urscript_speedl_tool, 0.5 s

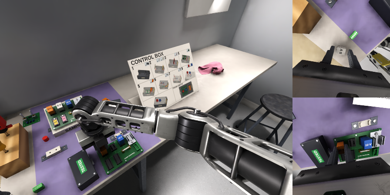R -169 475 269, -1 100 1, 81 0 58, 20. L -403 481 107, 9 98 20, 91 0 -41, 43. Base. Head -8 40. Camera 1345, 0 64 77, 100 0 0

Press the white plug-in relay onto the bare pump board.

speedl(in_tool([0.000, 0.000, 0.000, 0.00, 0.00, 0.00]), a=5) # right
rq_move(255) # right
speedl(in_tool([0.002, -0.002, 0.003, 0.00, 0.00, 0.00]), a=5) # left
rq_move(156) # left
set_base([0.000, 0.000, 0.000])
set_head([0.00, 0.00])
